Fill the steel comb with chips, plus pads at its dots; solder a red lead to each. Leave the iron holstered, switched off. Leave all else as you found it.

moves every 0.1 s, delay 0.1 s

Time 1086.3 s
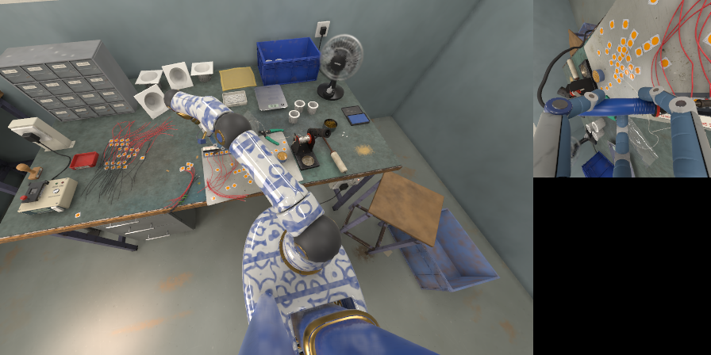C561 R462650379568572490446560560043t500464647i533515647m487508647e478588331

hold
R500498500
R501496500
R504495500
R506495500
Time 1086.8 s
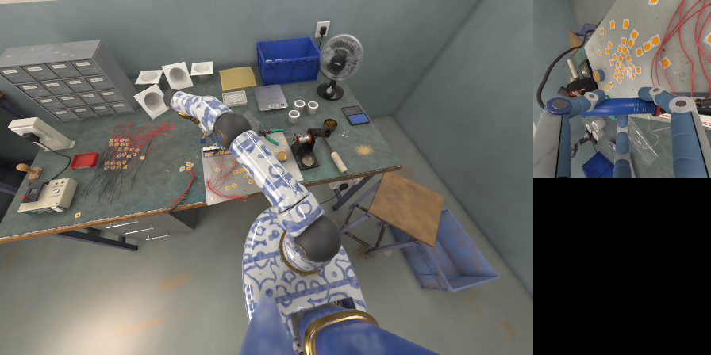C561 R462650379568572490446560560043t500464647i533515647m487508647e478588331

R505496501
hold
R500500500
hold
hold
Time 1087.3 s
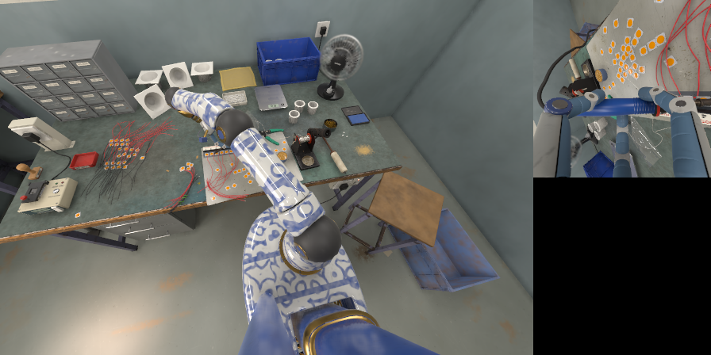C561 R464648379568572489446560560043t500464647i533515647m487508647e479586331

hold
hold
hold
hold
R493499499
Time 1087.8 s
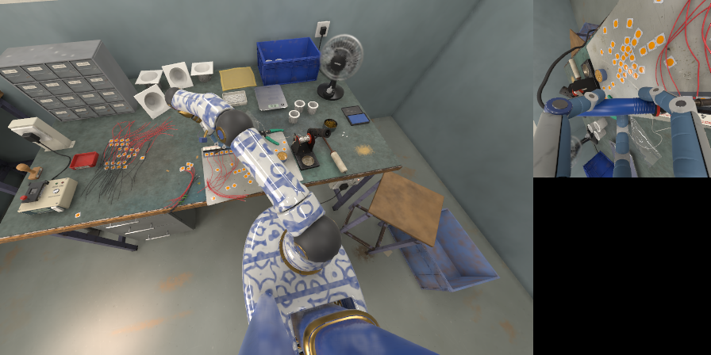C561 R464649379569572489446560560043t500464647i533515647m487508647e479586331

R486498497
R481499496
R483501497
R489502499
hold
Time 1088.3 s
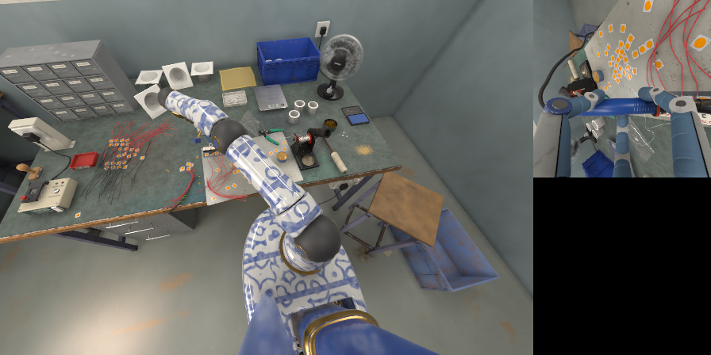C561 R457648378568572489446560560043t500464647i533515647m487508647e474594330

hold
hold
hold
hold
R500499499
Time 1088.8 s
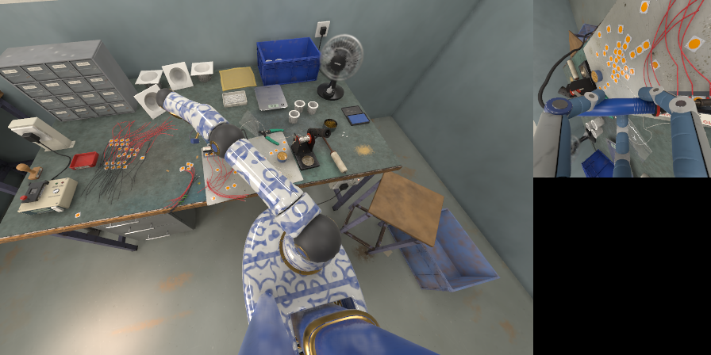C561 R456649378568572490446560560043t500464647i533515647m487508647e473596329

hold
hold
hold
R500501500
R500502500
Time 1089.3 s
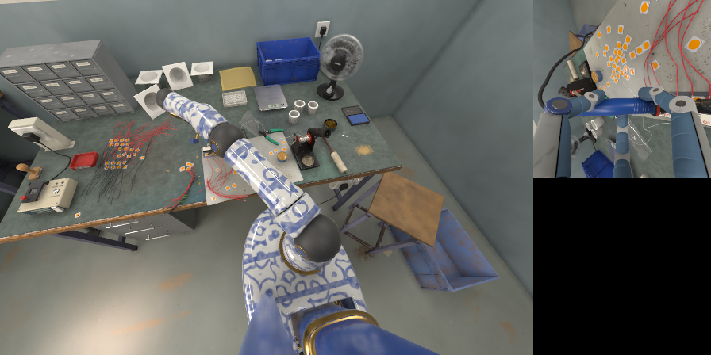C561 R456649377568572490446560560043t500464647i533515647m487508647e473595329

R500503500
R501503499
R501502499
hold
hold
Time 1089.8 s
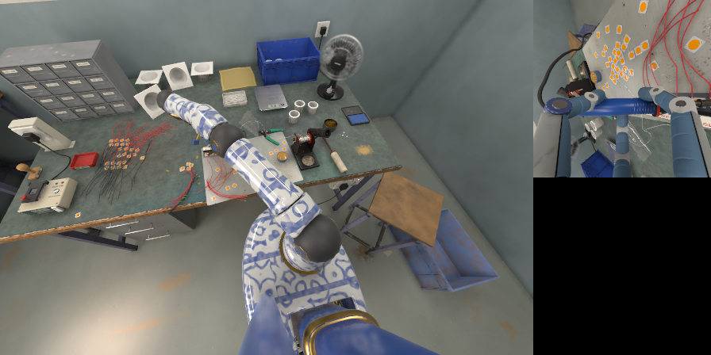C561 R456650377568572490446560560043t500464647i533515647m487508647e473596329

hold
R500500500
hold
hold
hold
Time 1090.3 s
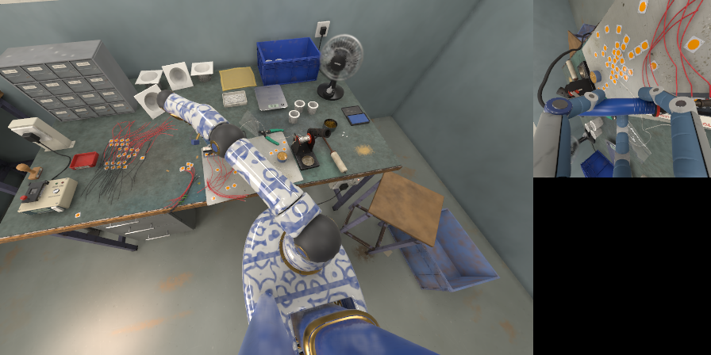C561 R456650377568572490446560560043t500464647i533515647m487508647e473596329

hold
hold
hold
hold
hold
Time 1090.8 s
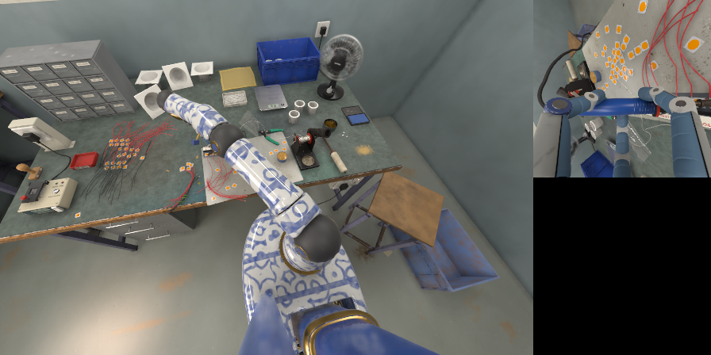C561 R456650377568572490446560560043t500464647i533515647m487508647e473596329

hold
hold
hold
hold
hold
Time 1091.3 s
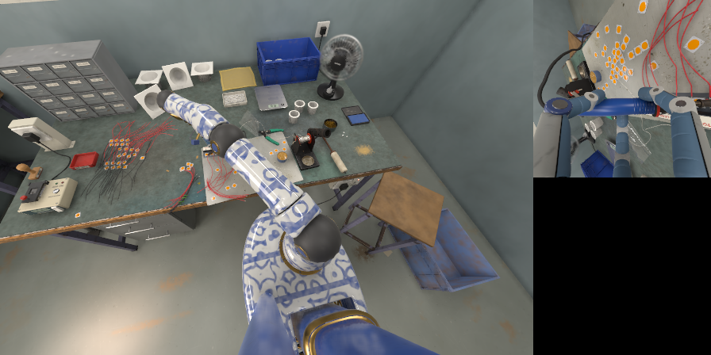C561 R456650377568572490446560560043t500464647i533515647m487508647e473596329

hold
hold
hold
hold
hold
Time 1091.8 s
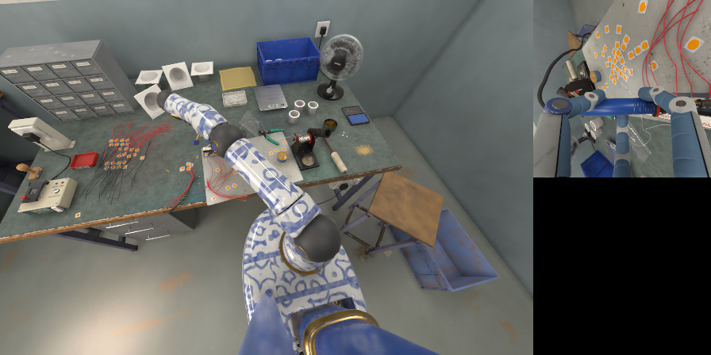C561 R456650377568572490446560560043t500464647i533515647m487508647e473596329

hold
hold
hold
hold
hold
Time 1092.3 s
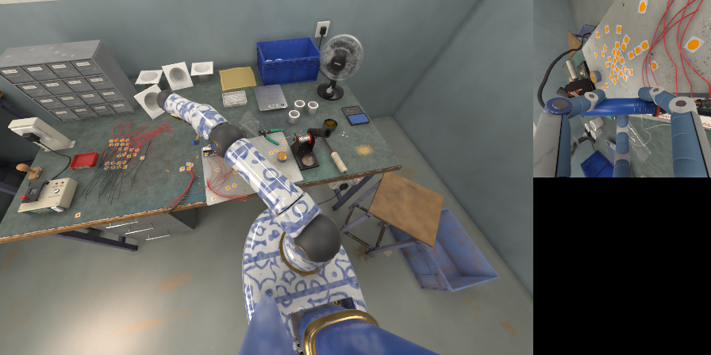C561 R456650377568572490446560560043t500464647i533515647m487508647e473596329

hold
hold
hold
hold
hold
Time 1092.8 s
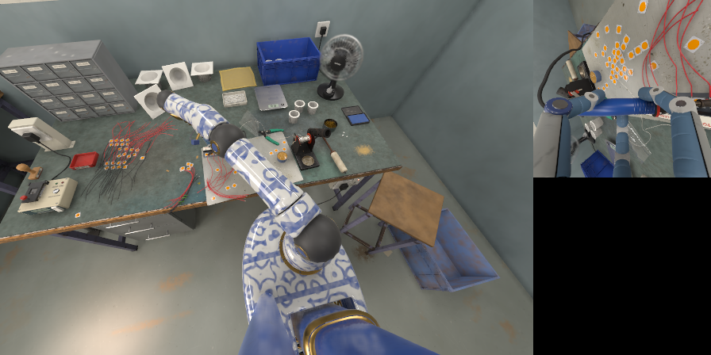C561 R456650377568572490446560560043t500464647i533515647m487508647e473596329

hold
hold
hold
hold
hold
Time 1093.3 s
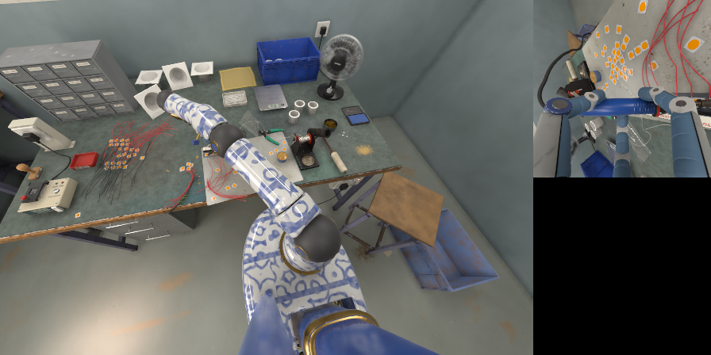C561 R456650377568572490446560560043t500464647i533515647m487508647e473596329

hold
hold
hold
hold
hold
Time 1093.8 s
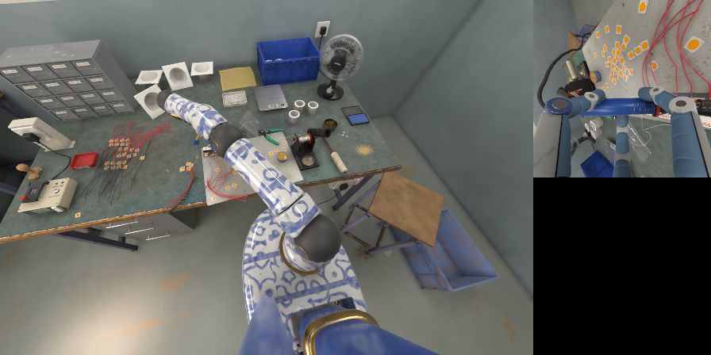C561 R456650377568572490446560560043t500464647i533515647m487508647e473596329

hold
hold
hold
hold
hold
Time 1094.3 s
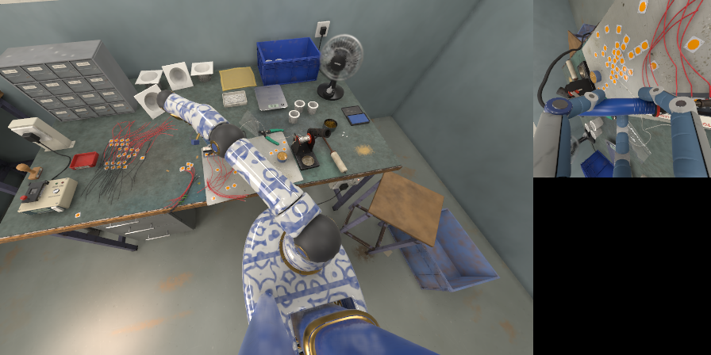C561 R456650377568572490446560560043t500464647i533515647m487508647e473596329

hold
hold
hold
hold
hold
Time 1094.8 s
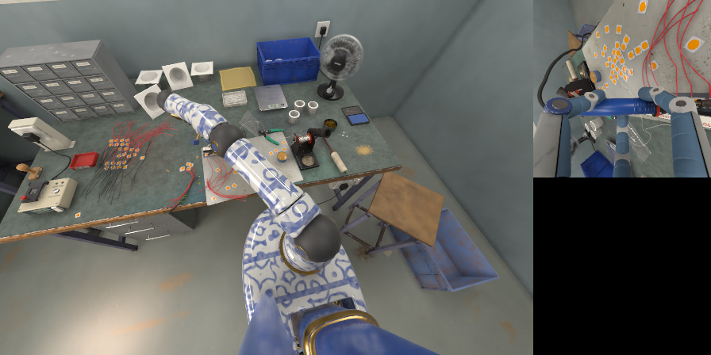C561 R456650377568572490446560560043t500464647i533515647m487508647e473596329

hold
R500498500
R501496500
R504495500
R506495501
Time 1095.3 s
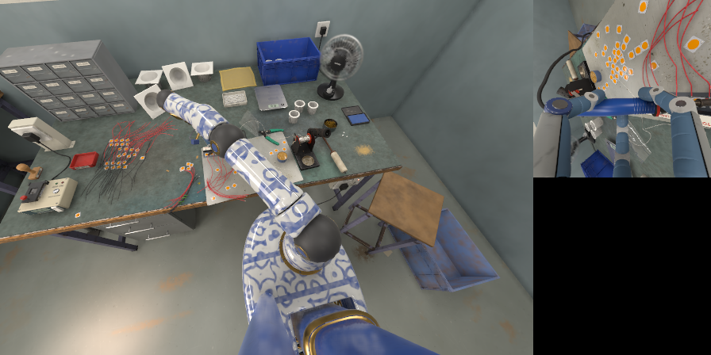C561 R456650377568572490446560560043t500464647i533515647m487508647e473596329

R505496501
hold
hold
hold
hold
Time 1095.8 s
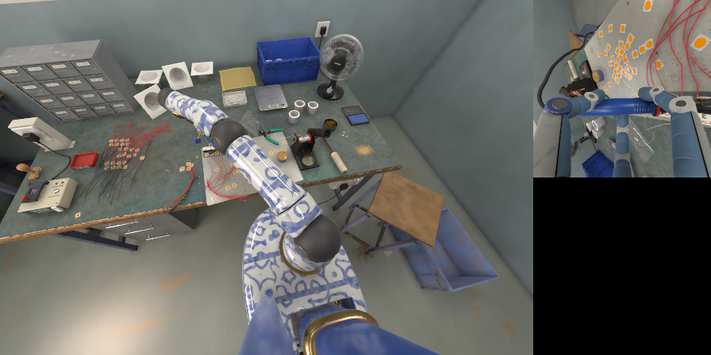C561 R458648378568572490446560560043t500464647i533515647m487508647e474592330

hold
hold
hold
hold
R512494494500506502500
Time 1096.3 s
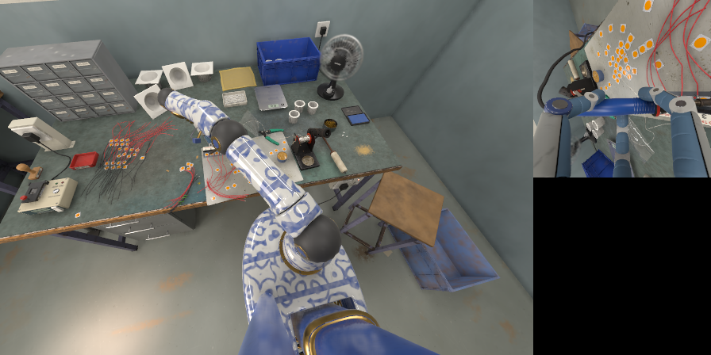C561 R458648378568572490446560560043t500464647i533515647m487508647e474592330

R525487487500511504500
R543481483500515503500
R553480481499516500500
R561481483499516498500
R563483485499515497500
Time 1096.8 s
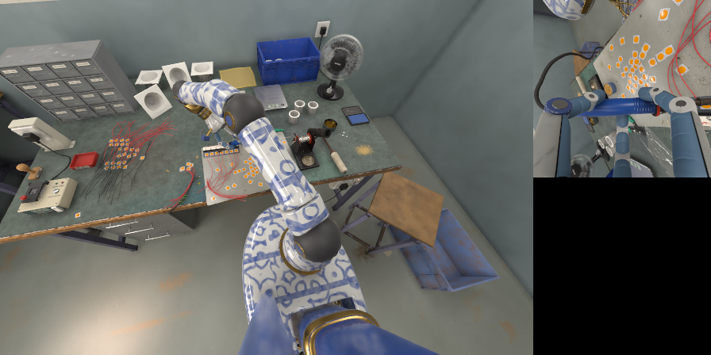C561 R473643371563574478456558569043t500464646i533515647m487508647e489572331

R564487485498515497500
R564491483498516498500
R564495479499520499500
R563499475500524501500
R562503474501528502500
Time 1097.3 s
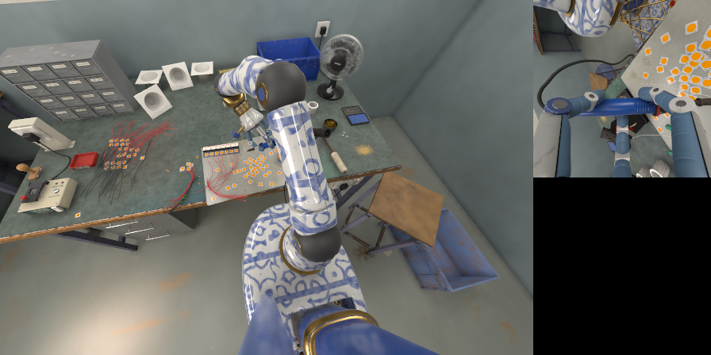C561 R502637363558572461476560576043t500464646i533515647m487508647e508554327

R560506475501529501500
R551509482499525499500
R538511490497518498500
R520508497497509498500
R507503499499503499500
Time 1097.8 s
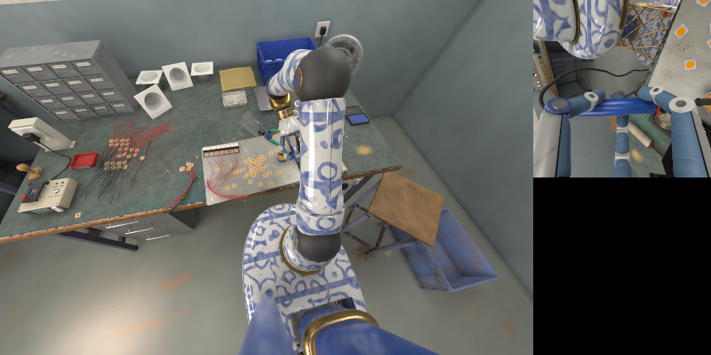C561 R532641350534572439514560578043t500464646i533515647m487508647e524549324

hold
R500499500
hold
hold
hold
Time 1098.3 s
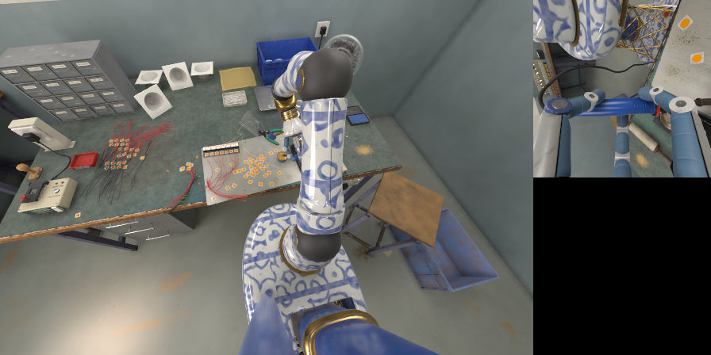C561 R534642350533571437517561577043t500464646i533515647m487508647e525549325

hold
hold
hold
hold
hold
